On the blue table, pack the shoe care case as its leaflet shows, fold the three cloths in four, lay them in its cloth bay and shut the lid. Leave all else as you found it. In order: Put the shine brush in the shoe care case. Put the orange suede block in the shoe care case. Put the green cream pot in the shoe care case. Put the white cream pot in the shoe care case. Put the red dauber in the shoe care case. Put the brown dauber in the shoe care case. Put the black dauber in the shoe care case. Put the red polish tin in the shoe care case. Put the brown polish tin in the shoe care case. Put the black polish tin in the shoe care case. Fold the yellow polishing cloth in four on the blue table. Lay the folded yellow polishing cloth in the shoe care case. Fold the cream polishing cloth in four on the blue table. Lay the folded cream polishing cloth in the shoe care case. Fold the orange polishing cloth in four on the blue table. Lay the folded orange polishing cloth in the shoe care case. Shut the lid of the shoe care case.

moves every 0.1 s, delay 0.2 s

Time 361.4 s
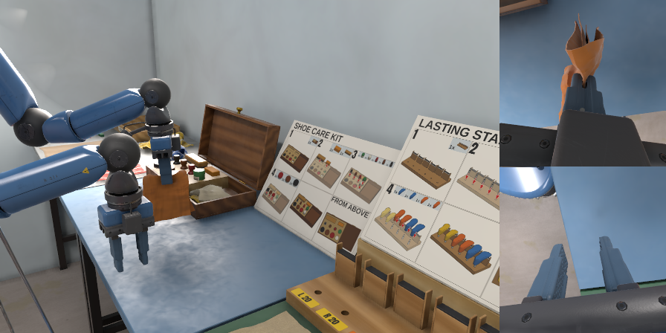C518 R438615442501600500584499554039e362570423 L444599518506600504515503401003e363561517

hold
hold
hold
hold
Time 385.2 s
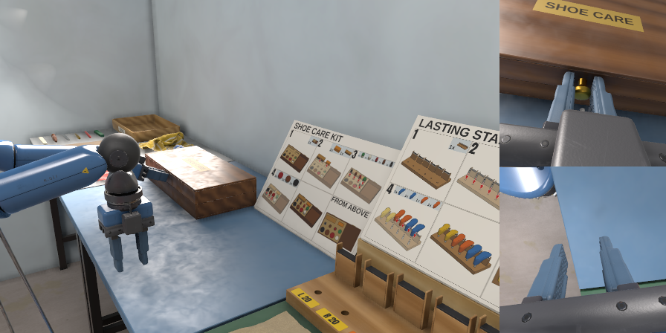C518 R438615442501600500584499554039e362570423 L429619587578542547552500414021e319571517

hold
hold
hold
hold
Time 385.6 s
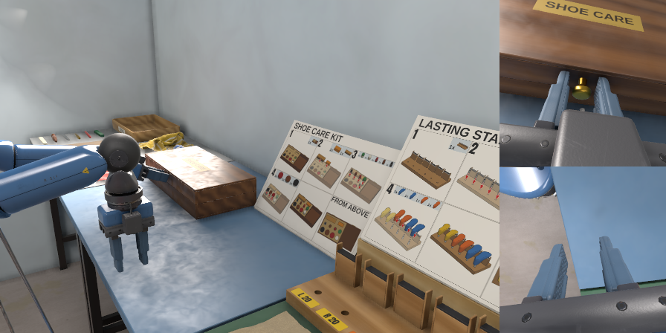C518 R438615442501600500584499554039e362570423 L429619587578542547552500414039e319571517

hold
L500500499
hold
L500500500
hold
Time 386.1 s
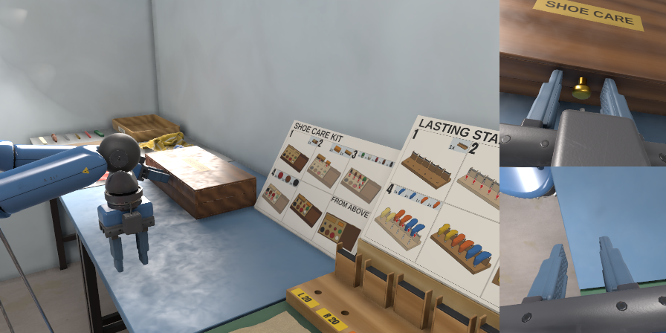C518 R438615442501600500584499554039e362570423 L428619587578542547552500415047e319571517

hold
L492496495500500500506
L483491490500500500515
L477487486500500501500
L474485484499500502515
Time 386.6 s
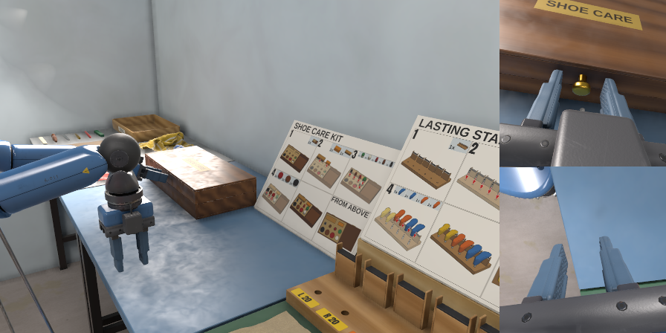C518 R438615442500600500584499554039e362570423 L426618585578542547552500415049e318571516

L472484484498500505500
L472483485497500507508
L474482485496499508500
L475482486496499508506
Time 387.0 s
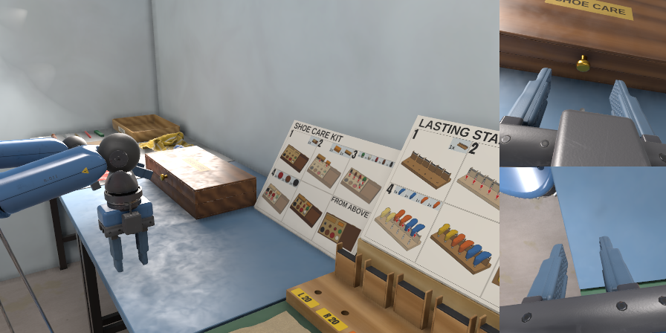C518 R438615442501600500584499554039e362570423 L414611579575547546552501415078e306570508

L478484488497500507500
L482486491497500505504
L486488493497500504500
L489490495498500504500
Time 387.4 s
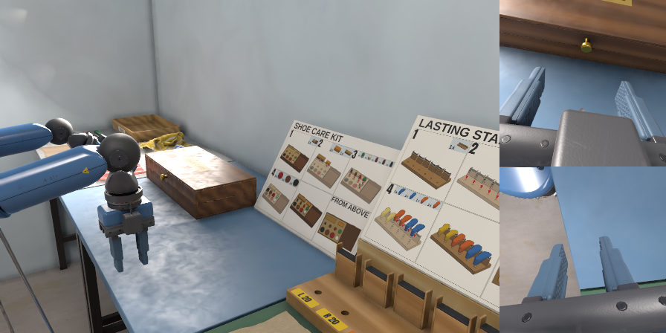C518 R438615442501600500584499554039e362570423 L404604573569558544552502415090e298567502

L494495497
hold
L500500500
hold
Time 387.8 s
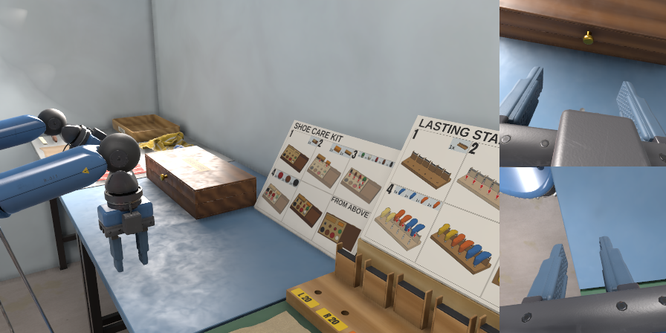C518 R438615442501600500584499554039e362570423 L400600571566562542552502415090e295566500

hold
hold
hold
hold
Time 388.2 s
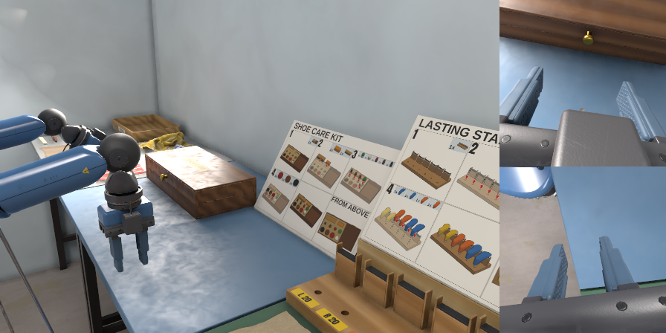C518 R438615442501600500584499554039e362570423 L400600571566562542552502415090e295566500

hold
hold
hold
hold
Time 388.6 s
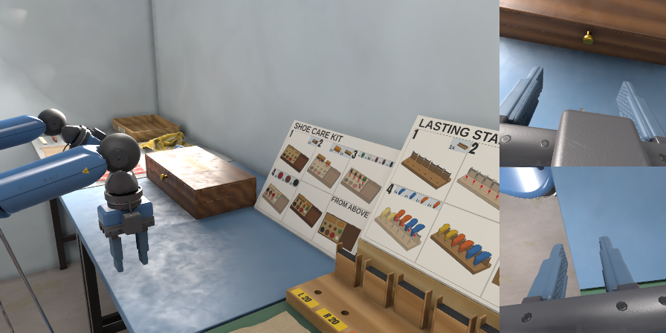C518 R438615442501600500584499554039e362570423 L400600571566562542552502415090e295566500

done
